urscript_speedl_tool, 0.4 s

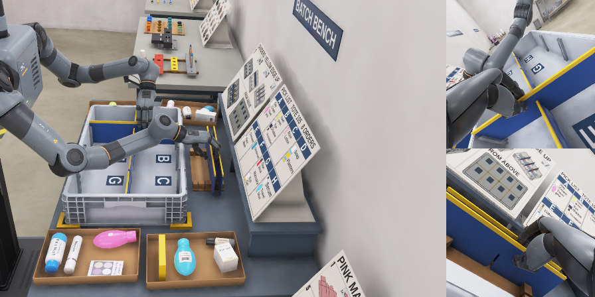R 29 874 1370, 45 89 6, 88 -46 10, 20, tips 17 29 124, 25 65 125, 6 65 124, -14 66 121. L -247 852 1516, -1 99 -15, -10 15 98, 0, tips 16 -39 124, 24 -53 125, 6 -54 124, -13 -55 121. Base. Camera 972, 5 52 85, 100 -9 0

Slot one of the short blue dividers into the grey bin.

speedl(in_tool([0.000, 0.000, 0.000, 0.00, 0.00, 0.00]), a=5) # right
rq_move(202) # right
set_thumb([0.000, 0.000, 0.000]) # right
set_index([0.000, 0.000, 0.000]) # right
set_middle([0.000, 0.000, 0.000]) # right
set_ring([0.000, 0.000, 0.000]) # right
speedl(in_tool([-0.003, 0.009, 0.048, 0.00, 0.00, 0.00]), a=5) # left
rq_move(253) # left
set_thumb([0.000, 0.000, 0.000]) # left
set_index([0.000, 0.000, 0.000]) # left
set_middle([0.000, 0.000, 0.000]) # left
set_ring([0.000, 0.000, 0.000]) # left
set_base([0.000, 0.000, 0.000])
